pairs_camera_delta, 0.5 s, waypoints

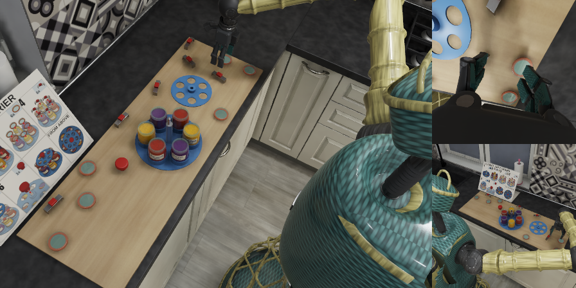R 24 -341 1479, -11 55 83, 45 -71 53, 72. Base. Camera 2036, 11 -54 -83

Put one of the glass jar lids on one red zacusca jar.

position x=+19 y=-24 z=+44 rotation rx=+0.5 ry=+0.1 rz=+0.1
